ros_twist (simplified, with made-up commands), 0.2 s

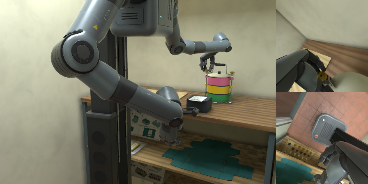R 190 -6 886, 14 92 -36, -29 -31 -91, 35, tips 17 21 124, 26 72 125, 6 73 124, -15 73 121. L 223 769 1048, 0 -1 -100, 81 -59 1, 25, tips 17 -26 123, 25 -67 124, 6 -68 124, -13 -41 60. Base. Camera 356 -883 1244, -35 91 -21, 93 36 -1

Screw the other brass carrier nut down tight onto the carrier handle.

right_twist: {linear: {x: 0.000, y: 0.000, z: 0.000}, angular: {x: 0.00, y: 0.00, z: 0.00}}
right_gripper: {position: 0.035}
right_thumb: {thumb_x: 0.000, thumb_y: 0.000, thumb_z: 0.000}
right_index: {index_x: 0.000, index_y: 0.000, index_z: 0.000}
right_middle: {middle_x: 0.000, middle_y: 0.000, middle_z: 0.000}
right_ring: {ring_x: 0.000, ring_y: 0.000, ring_z: 0.000}
left_twist: {linear: {x: -0.001, y: -0.002, z: 0.000}, angular: {x: 0.00, y: 0.03, z: 0.05}}
left_gripper: {position: 0.026}
left_thumb: {thumb_x: 0.000, thumb_y: 0.000, thumb_z: 0.000}
left_index: {index_x: 0.000, index_y: 0.000, index_z: 0.000}
left_middle: {middle_x: 0.000, middle_y: -0.006, middle_z: 0.000}
left_ring: {ring_x: 0.000, ring_y: -0.001, ring_z: 0.005}
cmd_vel: {linear: {x: 0.000, y: 0.000}, angular: {z: 0.00}}
